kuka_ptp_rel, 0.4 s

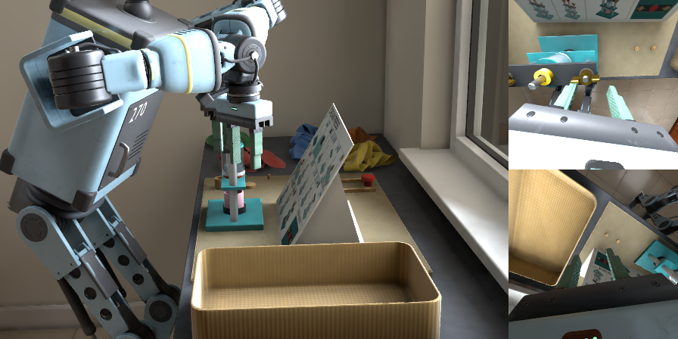R joints 137 67 -103 113 100 -92 -12, 447 -349 263, 0 1 -100, -84 55 0, 47. L joints 136 -2 -101 106 -73 74 103, 328 -88 229, 0 0 -100, -2 -100 0, 54. Torso joints 419. Base. Camera 784 -1714 654, -22 93 -28, 98 22 -3

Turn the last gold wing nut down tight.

R: PTP_REL {A1 0.44, A2 0.09, A3 0.25, A4 0.14, A5 0.21, A6 -0.36, A7 0.10}
L: PTP_REL {A1 1.06, A2 2.67, A3 -1.14, A4 0.58, A5 0.65, A6 -0.47, A7 -2.55}
L: GRIP(53.8)
SET_torso({t1 -2.2})
